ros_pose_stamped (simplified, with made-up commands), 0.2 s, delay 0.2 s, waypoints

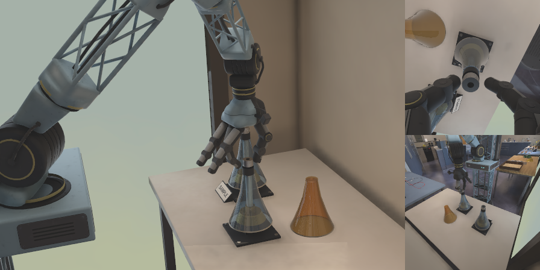R 610 201 231, 0 0 -100, -97 -26 0, 39, tips 0 -32 176, 30 125 157, 0 30 178, -30 125 157. Base. Camera 151 -1280 902, 21 91 -36, 97 -25 -7
pose: {position: {x: 0.6096, y: 0.2009, z: 0.2306}, orientation: {x: -0.793, y: 0.609, z: 0.002, w: 0.000}}
gripper: {position: 0.0388}
thumb: {thumb_x: 0.0000, thumb_y: -0.0319, thumb_z: 0.1760}
index: {index_x: 0.0303, index_y: 0.1245, index_z: 0.1567}
middle: {middle_x: 0.0000, middle_y: 0.0301, middle_z: 0.1780}
ring: {ring_x: -0.0303, ring_y: 0.1248, ring_z: 0.1570}
base: {forward: 0.0000, left: 0.0000, turn_left: 0.000}

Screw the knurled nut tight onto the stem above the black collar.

pose: {position: {x: 0.6096, y: 0.2009, z: 0.2286}, orientation: {x: -0.940, y: 0.341, z: 0.001, w: 0.000}}
gripper: {position: 0.0217}
thumb: {thumb_x: 0.0000, thumb_y: -0.0249, thumb_z: 0.1760}
index: {index_x: 0.0303, index_y: 0.1246, index_z: 0.1566}
middle: {middle_x: 0.0000, middle_y: 0.0227, middle_z: 0.1780}
ring: {ring_x: -0.0303, ring_y: 0.1238, ring_z: 0.1577}
base: {forward: -0.0001, left: 0.0000, turn_left: 0.000}
